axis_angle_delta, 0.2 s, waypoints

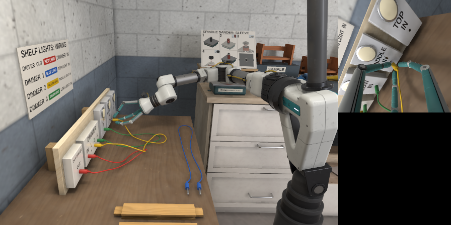R 782 -411 53, 88 1 -47, -47 0 -88, 23, tips 0 -18 199, 16 9 200, -15 9 200. Base. Camera 541 757 529, -2 -94 -35, -100 1 3

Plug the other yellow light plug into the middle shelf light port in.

position: -1.5 0.0 -0.5; thumb: 0.0 0.0 0.0; index: -0.1 -0.1 0.0; middle: 0.0 0.0 0.0
base: 0.0 0.0 0.0
